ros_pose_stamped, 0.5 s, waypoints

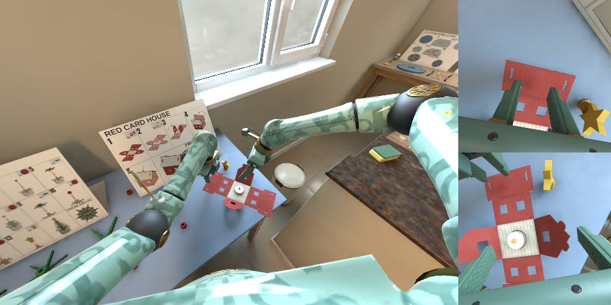R 482 -135 112, 7 38 -92, 87 -48 -12, 110. L 494 19 52, -1 0 -100, 86 -51 -1, 36. Base. Camera 120 -11 626, 66 -9 -75, -14 -99 0
right_pose: {position: {x: 0.4820, y: -0.1353, z: 0.1122}, orientation: {x: -0.850, y: -0.490, z: -0.128, w: 0.147}}
right_gripper: {position: 0.1098}
left_pose: {position: {x: 0.4942, y: 0.0194, z: 0.0523}, orientation: {x: -0.870, y: -0.493, z: 0.002, w: 0.002}}
left_gripper: {position: 0.0359}
base: {forward: 0.0000, left: 0.0000, turn_left: 0.000}

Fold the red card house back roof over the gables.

right_pose: {position: {x: 0.4849, y: -0.1357, z: 0.0799}, orientation: {x: -0.848, y: -0.491, z: -0.133, w: 0.149}}
right_gripper: {position: 0.1100}
left_pose: {position: {x: 0.5006, y: 0.0172, z: 0.0130}, orientation: {x: -0.872, y: -0.489, z: -0.001, w: -0.001}}
base: {forward: 0.0002, left: 0.0000, turn_left: 0.000}
